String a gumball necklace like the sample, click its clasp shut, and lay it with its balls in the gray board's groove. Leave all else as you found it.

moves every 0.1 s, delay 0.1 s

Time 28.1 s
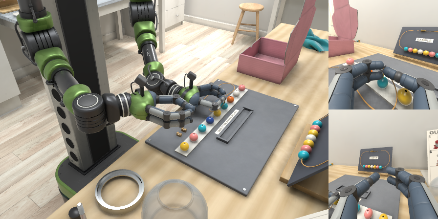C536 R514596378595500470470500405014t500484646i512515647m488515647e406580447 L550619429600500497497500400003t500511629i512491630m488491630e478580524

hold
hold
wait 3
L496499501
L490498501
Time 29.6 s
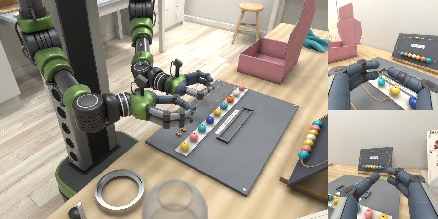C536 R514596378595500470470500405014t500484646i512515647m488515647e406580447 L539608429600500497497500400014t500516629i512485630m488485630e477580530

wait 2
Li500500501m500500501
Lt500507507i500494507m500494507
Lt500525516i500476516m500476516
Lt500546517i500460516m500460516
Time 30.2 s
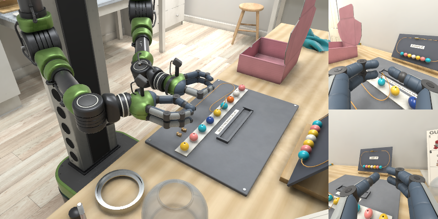C536 R514596378595500470470500405014t500484646i512515647m488515647e406580447 L538607429600500497497500400022t500520633i512481635m488481635e477580530

Lt500547509i500454509m500454509
Lt500532502i500467502m500467502
Lt500518498i500481499m500481499
Lt500508498i500490498m500490498
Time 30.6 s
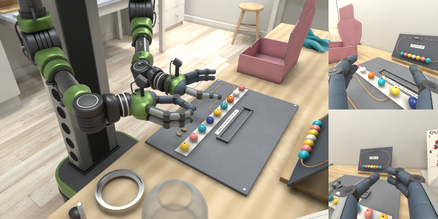C536 R514596378595500470470500405014t500484646i512515647m488515647e406580447 L538608429600500497497500400119t500569647i512433648m488434648e477580530

hold
L500499501499500501500t500497499i500503499m500503499
L501498500497497504500t500488500i500511500m500511500
L501497500494493507500t500488500i500512500m500512500
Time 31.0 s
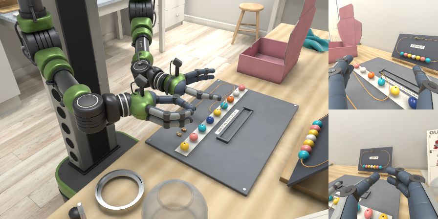C536 R514596378595500470470500405014t500484646i512515647m488515647e406580447 L538607429600500497497500400125t500572646i512430647m488430647e477580530

L502496499492490510500t500489500i500511500m500511500
L502496499491489511500t500489500i500511500m500511500
L502495499491489512500t500489500i500511500m500511500
L502495500490489511500t500489500i500511500m500511500
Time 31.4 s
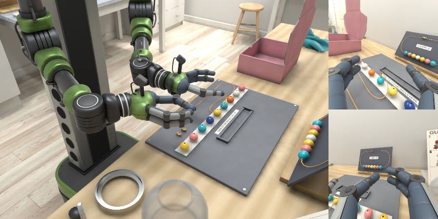C536 R514596378595500470470500405014t500484646i512515647m488515647e406580447 L539607429599511507508491401095t500557646i512445647m488445647e478580527

L502494500490489511500t500489500i500511500m500511500
L503495500490489511500t500489500i500511500m500511500
L503495500490490512500t500489500i500511500m500511500
L503496500490490512500t500489500i500512500m500512500
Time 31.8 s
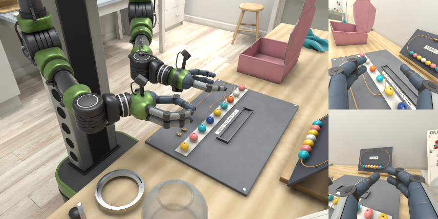C536 R514596378595500470470500405014t500484646i512515647m488515647e406580447 L540606429595525517522483404068t500544646i512458647m488458647e478580522

L503496500491490512500t500488500i500512500m500512500
L504496500491489512500t500488500i500512500m500512500
L504496500490489512500t500497499i500503499m500503499
L504496500490489511500t500493499i500505499m500505499
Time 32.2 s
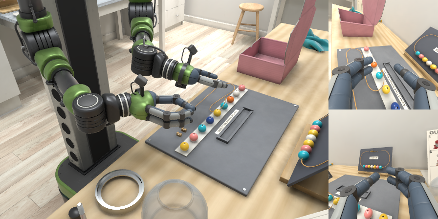C536 R514596378595500470470500405014t500484646i512515647m488515647e406580447 L541605429588540524536477410041t500530646i512471647m488472647e478580518

L504496500490490511500t500498500i500502500m500501500
L505496500490490511500t500495499i500504499m500504499
L505497500490490512500t500499500i500502500m500502500
L505498500490490512500t500497500
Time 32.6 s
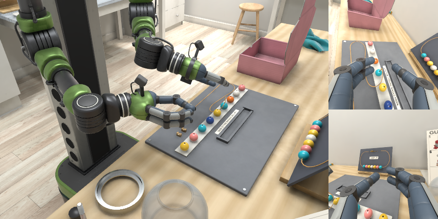C536 R514596378595500470470500405014t500484646i512515647m488515647e406580447 L543604428579555529549472418035t500526645i512474646m488474646e479579513

L505499501490490512500t500501501i500499501m500499501
L505498501490490512500t500497500i500502500m500502500
L505498501490490512500t500501500i500501500m500501500
L504499501490490512500
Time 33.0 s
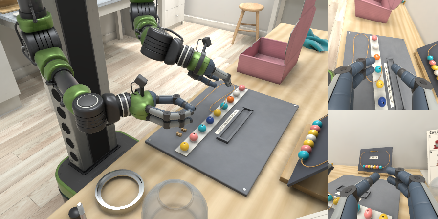C536 R514596378595500470470500405014t500484646i512515647m488515647e406580447 L544604428567568530562471427032t500525645i512475647m488475646e481578510

L504500500490491512500i500499500
L505500501490491512500
L505501501490491512500
L505501502490491512500
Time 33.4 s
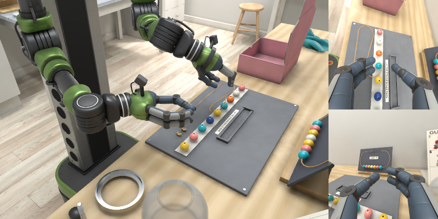C536 R514596378595500470470500405014t500484646i512515647m488515647e406580447 L545605428553580528573473438034t500526645i512475646m488475646e482578507

L504501501490491512500
L504501501490491512500
L504502501489491513500
L504502502489492513500
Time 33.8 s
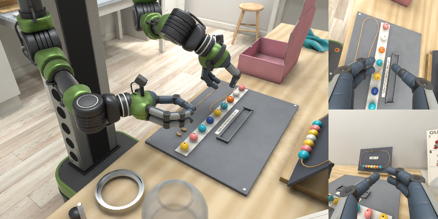C536 R514596378595500470470500405014t500484646i512515647m488515647e406580447 L547606428538589524583478449034t500526645i512475646m488475646e485577505

L504502502489492513500
L504502502490492513500
L504503502490492513500
L504503502490493513500
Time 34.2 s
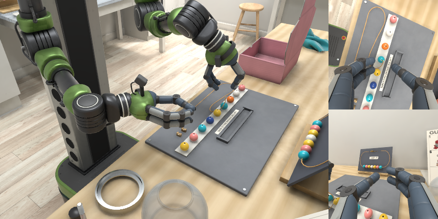C536 R514596378595500470470500405014t500484646i512515647m488515647e406580447 L548607428522596515590486459034t500526645i512475647m488475646e487577505

L504503501489493513500
L504503501489493513500
L505505502491494511500
L505506502493496509500
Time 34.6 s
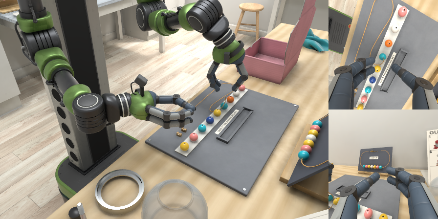C536 R514596378595500470470500405014t500484646i512515647m488515647e406580447 L549608428506600505595495468034t500526645i512475647m488475646e489577505

L504505501495498505500
hold
hold
hold
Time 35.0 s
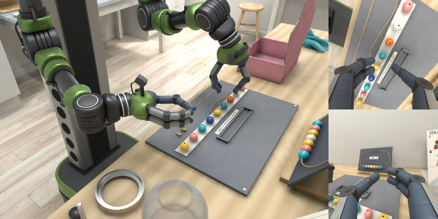C536 R514596378595500470470500405014t500484646i512515647m488515647e406580447 L550610428500600499595500470034t500526645i512475647m488475646e491577506

L499507501500507500500
L499514501501514500500
L499521501501519500500
L500522501500521500500
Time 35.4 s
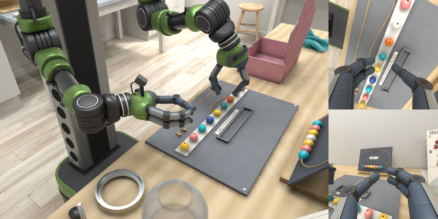C536 R514596378595500470470500405014t500484646i512515647m488515647e406580447 L550613428500600500592500462034t500526645i512475647m488475646e490577507

L499523501500520500500
L499523501499518500500
L499522501499512500500
L500521501
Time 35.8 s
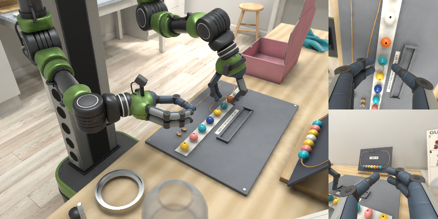C536 R514596378595500470470500405014t500484646i512515647m488515647e406580447 L550620428500600500582500442034t500526645i512475647m488475646e489578510

L500514501500502500500
hold
hold
hold
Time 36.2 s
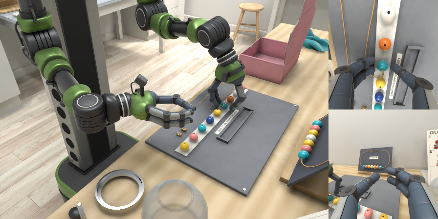C536 R514596378595500470470500405014t500484646i512515647m488515647e406580447 L550625428500600500580500440034t500526645i512475647m488475646e489578511

Lt500496500i500504500m500504500
Lt500495500i500505500
Lm500505500
Lt500495500i500505500m500505500
Lt500495500i500505500m500504500
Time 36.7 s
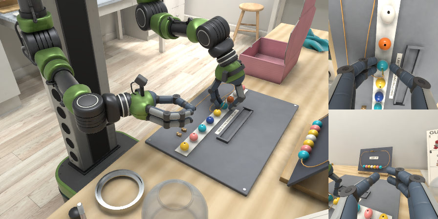C536 R514596378595500470470500405014t500484646i512515647m488515647e406580447 L550625428500600500580500440025t500522645i512479646m488480646e489578511

Lt500495500i500505500m500505500
Lt500495500i500505500m500505500
Lt500501500i500502500m500502500
L499500501t500497499i500502499m500502499
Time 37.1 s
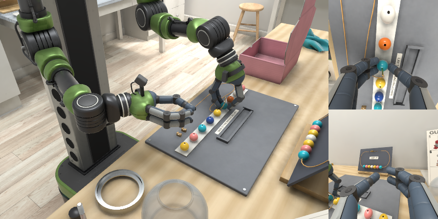C536 R514596378595500470470500405014t500484646i512515647m488515647e406580447 L550625428500600500580500440017t500518646i512483647m488483647e489578511

Lt500495498i500503499
Lt500494498m500503499
Li500503499
hold
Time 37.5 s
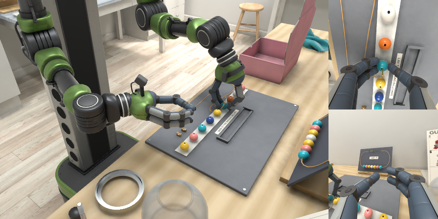C536 R514596378595500470470500405014t500484646i512515647m488515647e406580447 L550625428500600500580500440016t500517645i512483647m488483647e489578511

hold
L499490501
R500499503 L499479501
R502499513 L500462501
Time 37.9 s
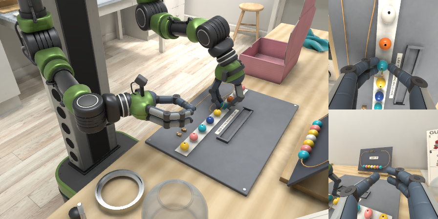C536 R514596378595500470470500405014t500484646i512515647m488515647e406580447 L550624428500600500580500440016t500517645i512483647m488483647e489578511

R506499526 L500449499
R511500542 L503439494500498500500
R516500551 L507437486500495500500
R523503555 L514446470500491500500
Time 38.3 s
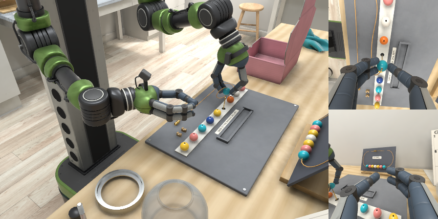C536 R516596387595500470470500405014t500484646i512515647m488515647e403580450 L550608427500600500580500441016t500517645i512483647m488483647e490577508

R531506551 L520459457500488500500
R540510543 L523472451500488500500
R547514534 L521480454500489500500
R552515525 L516487465500492500500
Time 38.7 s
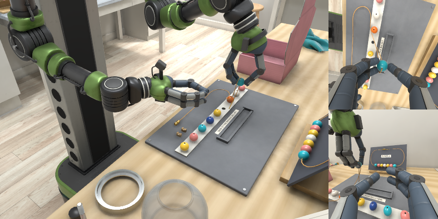C536 R527598402595500470470500405014t500484646i512515647m488515647e397579449 L556594414500600500587500451016t500517645i512483647m488483647e499571493

R552516519 L511491476500494499500
R545513514 L506494488
R535511510
R521506506
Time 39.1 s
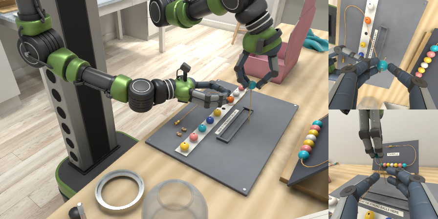C536 R544603408595500470470500405014t500484646i512515647m488515647e407580442 L560591405500600500590500457016t500517645i512483647m488483647e503565484

hold
hold
hold
R499499501
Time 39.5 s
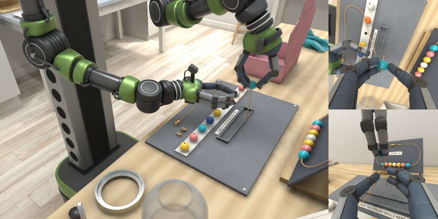C536 R548605409595500470470500405014t500484646i512515647m488515647e412580440 L560591405501600500590499457016t500517645i512483647m488483647e503565483

hold
hold
R499500500
hold
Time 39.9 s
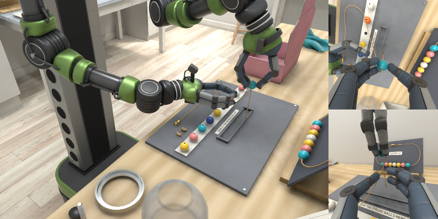C536 R548605409595500470470500405014t500484646i512515647m488515647e412580440 L560591405501600500590499457016t500517645i512483647m488483647e503565483

hold
hold
hold
hold
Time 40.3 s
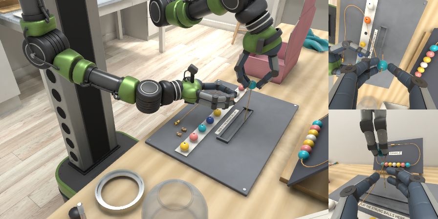C536 R548605409595500470470500405014t500484646i512515647m488515647e412580440 L560591405501600500590499457016t500517645i512483647m488483647e503565483

hold
hold
hold
hold
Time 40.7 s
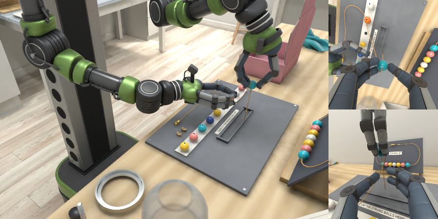C536 R548605409595500470470500405014t500484646i512515647m488515647e412580440 L560591405501600500590499457016t500517645i512483647m488483647e503565483

hold
R499507501 L499495500
R499515501 L499491500
R500523501
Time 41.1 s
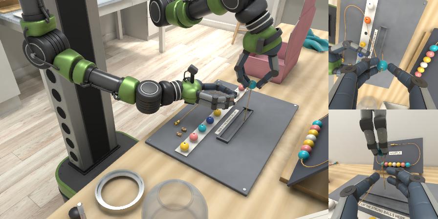C536 R547606409595500470470500405014t500484646i512515647m488515647e412580440 L560591405501600500590500457016t500517645i512483647m488483647e503565483

R500526501 L500494501
R500524502
R499520502
R499512502
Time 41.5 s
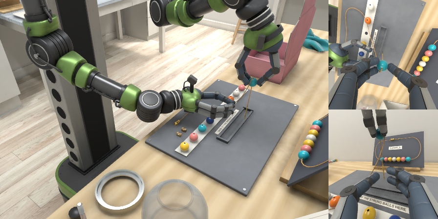C536 R548614409595500470470500405014t500484646i512515647m488515647e415580439 L560589405501600500590499457016t500517645i512483647m488483647e504565483

hold
hold
hold
hold
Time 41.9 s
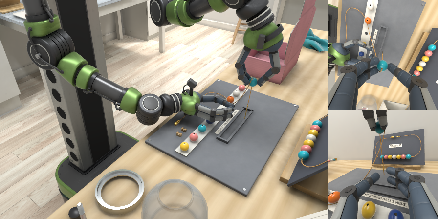C536 R548616409595500470470500405014t500484646i512515647m488515647e416580438 L560589405501600500590499457016t500517645i512483647m488483647e504565483

R509496497
R518494494
R524493492
R524495493
